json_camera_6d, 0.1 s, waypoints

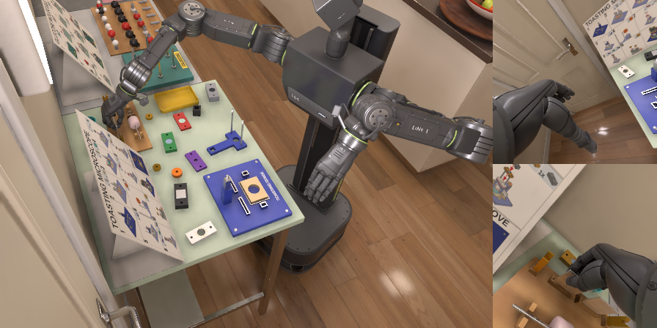R -433 -127 1344, -9 65 75, -90 27 -35, 0, tips 13 33 105, 20 45 106, 5 45 105, -8 34 52, -17 33 47. L 179 43 961, -6 64 76, 73 -49 47, 81, tips 13 10 103, 18 -89 104, 3 -90 105, -11 -90 102, -24 -88 86. Base. Camera 1046, 6 -64 -76
{"right": {"position": [-0.433, -0.127, 1.344], "rotation": [0.432, 0.708, -0.559, -0.897, 0.275, -0.346], "gripper": 0.000, "thumb": [0.013, 0.033, 0.105], "index": [0.020, 0.045, 0.106], "middle": [0.005, 0.045, 0.105], "ring": [-0.008, 0.034, 0.052], "little": [-0.017, 0.033, 0.047]}, "left": {"position": [0.179, 0.043, 0.961], "rotation": [-0.681, -0.586, 0.438, 0.729, -0.493, 0.475], "gripper": 0.081, "thumb": [0.013, 0.010, 0.103], "index": [0.018, -0.089, 0.104], "middle": [0.003, -0.090, 0.105], "ring": [-0.011, -0.090, 0.102], "little": [-0.024, -0.088, 0.086]}, "base": [0.000, 0.000, 0.000]}

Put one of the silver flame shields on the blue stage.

{"right": {"position": [-0.426, -0.150, 1.315], "rotation": [0.434, 0.708, -0.557, -0.897, 0.279, -0.343], "gripper": 0.000, "thumb": [0.014, 0.040, 0.103], "index": [0.019, 0.041, 0.104], "middle": [0.005, 0.043, 0.104], "ring": [-0.008, 0.034, 0.051], "little": [-0.017, 0.033, 0.046]}, "left": {"position": [0.180, 0.043, 0.961], "rotation": [-0.681, -0.586, 0.438, 0.729, -0.493, 0.475], "gripper": 0.081, "thumb": [0.013, 0.010, 0.103], "index": [0.018, -0.089, 0.104], "middle": [0.003, -0.090, 0.105], "ring": [-0.011, -0.090, 0.102], "little": [-0.024, -0.088, 0.086]}, "base": [-0.001, 0.000, -0.001]}
